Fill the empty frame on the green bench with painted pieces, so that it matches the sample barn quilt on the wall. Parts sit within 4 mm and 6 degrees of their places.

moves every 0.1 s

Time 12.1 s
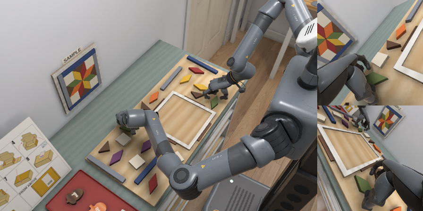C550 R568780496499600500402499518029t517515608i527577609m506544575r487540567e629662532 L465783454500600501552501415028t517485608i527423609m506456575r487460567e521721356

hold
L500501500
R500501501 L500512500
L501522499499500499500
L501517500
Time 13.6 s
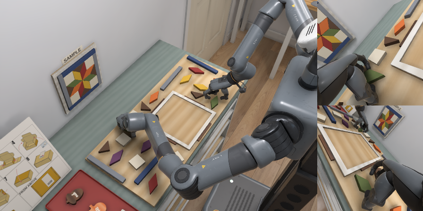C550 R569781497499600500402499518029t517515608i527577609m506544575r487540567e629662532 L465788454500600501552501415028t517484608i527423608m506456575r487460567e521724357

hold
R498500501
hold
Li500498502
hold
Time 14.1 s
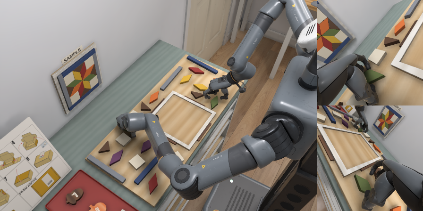C550 R568780497499600500402499518029t517515608i527577609m506544575r487540567e629662532 L465788454500600501552501415028t517485608i527424609m506456575r487460567e521724357

hold
L501514499
L501518499498501499500i500497502
R498501501 L501519499
Lt499500501
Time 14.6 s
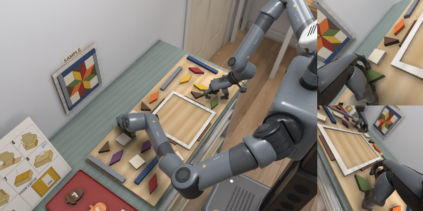C550 R569780497498600500402498518029t517515608i527577609m506544575r487540567e629662532 L465788454500600501551501414028t518484608i527423608m506456575r487460567e521724358

hold
hold
hold
hold
R496501502 Li500497503
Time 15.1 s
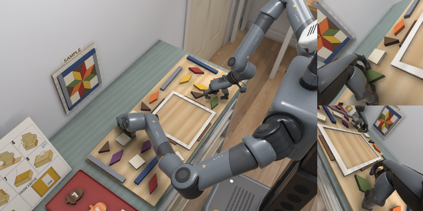C550 R569780497498600500402498518029t517515608i527577609m506544575r487540567e629662532 L465788454500600501551501414028t518484607i527423608m506456575r487460567e521724358

hold
hold
R497502502 Li500496503
hold
hold
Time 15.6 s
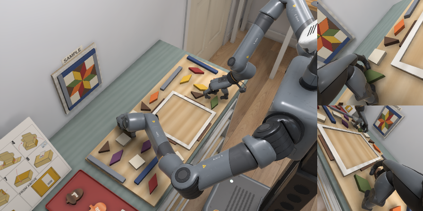C550 R569780497498600500402498518029t517515608i527577609m506544575r487540567e629662532 L465788454500600501551501414028t518484608i527423608m506456575r487460567e521724358

R496493501
R496482501e515488499 Lt498500501
R497468502500500499500e529482498
R497458503e540481496 Li500495503
R496458502e543486497
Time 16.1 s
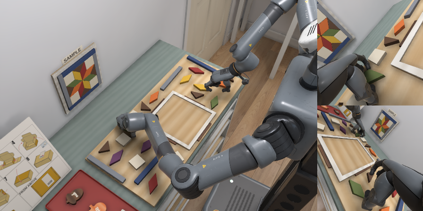C550 R569765497498600501402498518029t517515608i527577609m506544575r487540567e641655530 L465788454500600501552501414028t517484607i527423608m506456575r487460567e521724358

R496463502e537492497
R496475502e525496498 Lt498500502
R496487501e513499498 Li500495504
R496496501
L501519499
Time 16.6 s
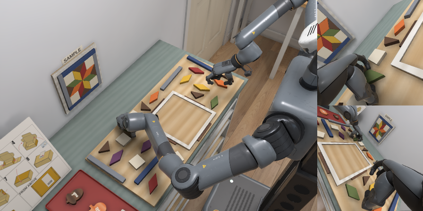C550 R568755497499600500402499517029t517515608i527577609m506544575r487540567e653653529 L465788455500600501552501414028t517485608i527424609m506456575r487460567e521724358

hold
hold
Li500494504
hold
hold
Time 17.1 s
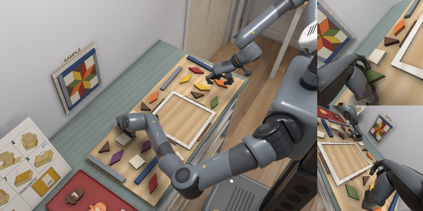C550 R568755497499600500402499518029t517515608i527577609m506544575r487540567e653653529 L465788455500600501552501414028t517485608i527424609m506456575r487460567e521724358

R496502502 Li501493504
hold
Li501493503
hold
hold
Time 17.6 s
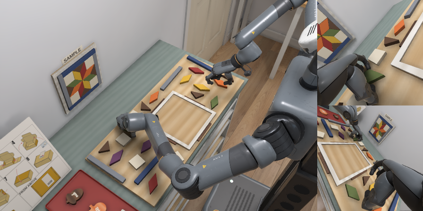C550 R568755497499600500402499518029t517515608i527577609m506544575r487540567e652653529 L465788454500600501552501414028t517484608i527423609m506456575r487460567e521724358

R496501501499501500500 Li501493503
R496501501495504500500
R496500500489509501500e509506503 Li501492504
R495498498481515503500e516510504
R494495497472521504500e523515505
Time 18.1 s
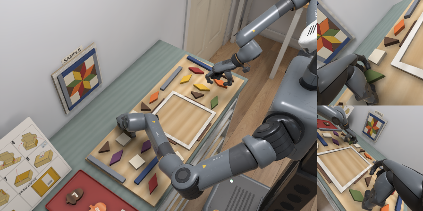C550 R568754495493598480406500534029t517515608i527577609m506544575r487540567e656656530 L465788454500600501552501414028t517484608i527423609m506456575r487460567e521724358

R490491497463526506500e529522506
R485486498456532508500e533530507
R481480501450535510500e535536505
R478475507444538512500e535541503
R476471515440539513500e533547502
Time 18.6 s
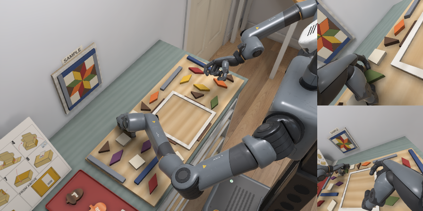C550 R559741494446545429438536570029t517515608i527577609m506544575r487540567e673672533 L465788454499600501552501414028t517484608i527423609m506456575r487460567e521724358

R477473525437538514500e529553500
R479478534436538515500e523557497
R484487538436535514500e517556494
R489499540438533513500e513554492 Li501491504
R493510536443530512500e507552490
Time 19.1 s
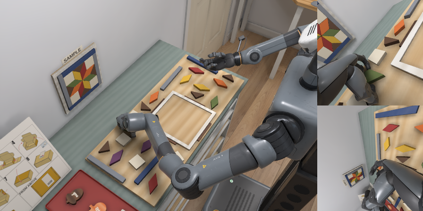C550 R551730513410460481456586527029t517515608i527577609m506544575r487540567e685701531 L465788454499600501552501414028t517484608i527423609m506456575r487460567e521724358

R496520530448526509500e503546489
R497525522455521507500e500540489
R497525514464517505500e497532490 Lt497501503
R497523508472513503500e496525492
R496517505482508502500e497516495
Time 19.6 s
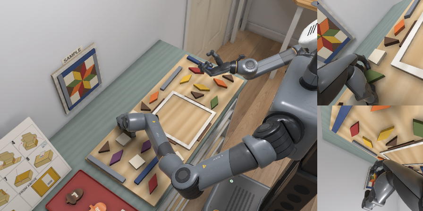C550 R552741523420457541446582482029t517515608i527577609m506544575r487540567e684721525 L465788454499600501552501414028t517484608i527423609m506456575r487460567e521724358

R496510503491504500500
hold
Li501490504
hold
hold
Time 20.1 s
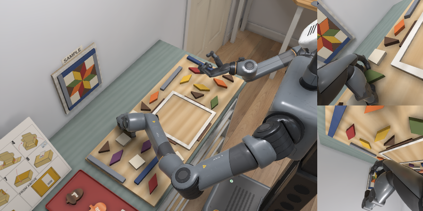C550 R552742524421458544446581479029t517515608i527577609m506544575r487540567e684723525 L465788454500600501552501414028t517484608i527423609m506456575r487460567e521724358

hold
R497499502503498500500
R497495502509496499500e504493501
R498490501515494497500e505488502
R498485498522491496500e507483503
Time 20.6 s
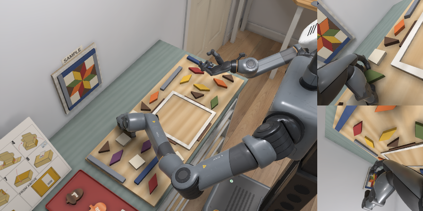C550 R552738523417454531449585489029t517515608i527577609m506544575r487540567e685720525 L465788454500600501552501414028t517484608i527423609m506456575r487460567e521724358

R499482494529487495500e507476504
R499482489535484493500e507470505
R499485483541481491500e506465506
R500490477546477490500e501462506 Lt497502503
R502498472549474488500e500460506
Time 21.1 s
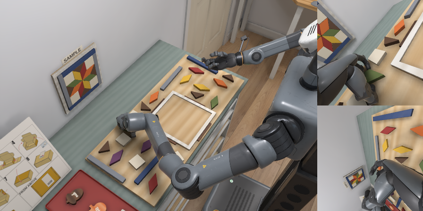C550 R554730513410464476457585532029t517515608i527577609m506544575r487540567e688702528 L465788454500600501552501414028t517484608i527423609m506456575r487460567e521724358

R504507469552472487500 Lt497502502
R507515468554469486500e489459506 Le501505502
R510522471555467485500e483459506 Li501489503
R513527476554465485500e479460506
R514528482552465486500e475463505
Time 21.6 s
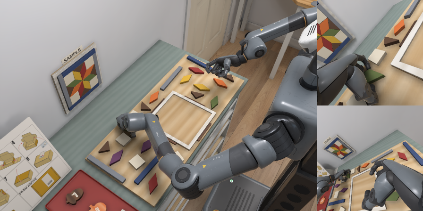C550 R562742494447548430439535571029t517515608i527577609m506544575r487540567e682681531 L465788454500600501552501414028t517484608i527423609m506456575r487460567e521723358

R513527488549465487500e471466505 L501519499i501489504
R511524494546467489500e470472504
R507518499542469491500e470478504
R504513501537472492500
R501509502531475493500 Lt497503503
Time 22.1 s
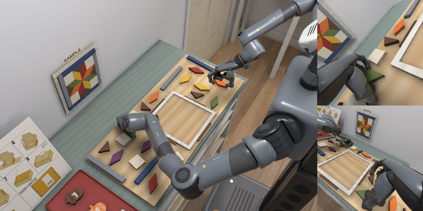C550 R570753493489594468410504544029t517515608i527577609m506544575r487540567e667667533 L465788454499600501552501414028t517484608i527423609m506456575r487460567e521723358

R497504503526479496500e478490501
R495503502520484497500e482495501
R495503501514489498500e486497501
R495501501508493499500
R496501502503497499500
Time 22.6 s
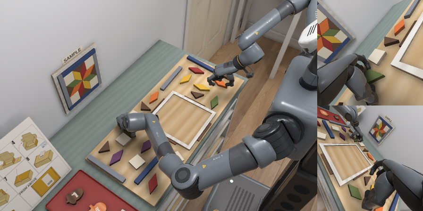C550 R570754494498600501402498518029t517515608i527577609m506544575r487540567e658663534 L465788454500600501552501414028t517484608i527423609m506456575r487460567e521723358

hold
hold
hold
R496509501t500501500i500499500 L500515500
R496517501t500503499i500497499m500500499r500500499e482493499 L499511500498500499500
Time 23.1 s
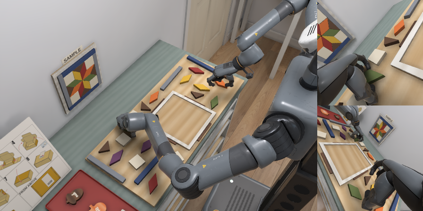C550 R570756494498600501402498518028t517516608i527577609m506544575r487540567e657663534 L465788455500600501552501414028t517484608i527422609m506456575r487460567e521723358

R496527501t500502500i500498500m500500501r500499500e470489497 L498511500
R497533502t500503500i500498500m500499500r500500499e461490495 Lt499503501i500494502
R498534501t500501500i500500501m500500501r500500501e461496496 Lt501497500i500502500m500500499r500500499
R498529500t500499500 Lt501494499i499506498m500500497r500500497
R498521500t500499500 L499511498t501492499i499507498
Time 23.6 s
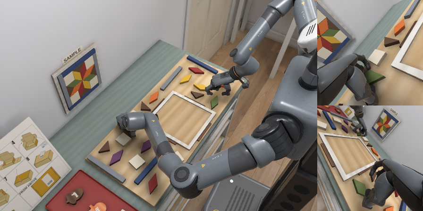C550 R569772495499600501402499518025t517518608i527575609m506544575r487540567e639660533 L465788455500600500551500414028t517485608i527424608m506456573r487460565e521723358

R498512500 Lt501492499i499507498m500500497r500500497
Lt501494500i500503500m500500497r500500497
R498502501 Lt500497500i500499501m500500497r500500497
R498501501 Lt500498500i500498501m500500497r500500497
Lt500500501i500497501m500500497r500499498
